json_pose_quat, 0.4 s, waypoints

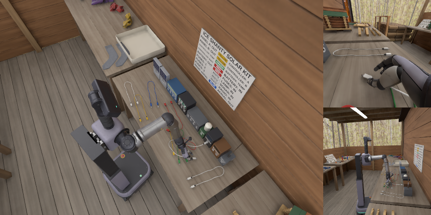R 402 -450 840, 43 -54 -72, -78 -62 -1, 14, tips 12 20 104, 13 58 105, 6 37 62, -9 34 55. Base. Camera -97 -586 2340, 37 36 -86, 70 -71 1
{"arm": {"position": [0.402, -0.450, 0.840], "rotation": [0.161, 0.834, -0.405, 0.339], "gripper": 0.014, "thumb": [0.012, 0.020, 0.104], "index": [0.013, 0.058, 0.105], "middle": [0.006, 0.037, 0.062], "ring": [-0.009, 0.034, 0.055]}, "base": [0.000, 0.000, 0.000]}

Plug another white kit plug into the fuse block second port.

{"arm": {"position": [0.410, -0.457, 0.813], "rotation": [0.160, 0.835, -0.404, 0.339], "gripper": 0.007, "thumb": [0.012, 0.024, 0.104], "index": [0.013, 0.053, 0.105], "middle": [0.005, 0.037, 0.062]}}
